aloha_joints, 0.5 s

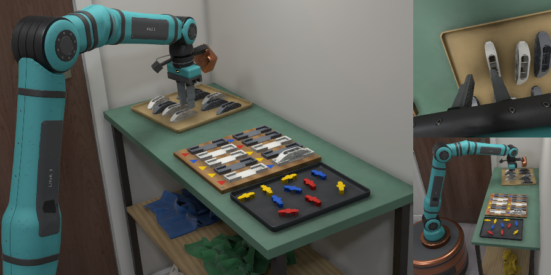R joints -35 15 92 0 73 21, 667 421 60, 0 0 -100, -23 97 0, 31. Camera -30 -1305 761, 36 84 -40, 90 -43 -9
[-0.608, 0.259, 1.605, -0.004, 1.274, 0.374, 0.28]

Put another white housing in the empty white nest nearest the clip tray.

[-0.641, 0.279, 1.598, -0.006, 1.261, 0.398, 0.28]
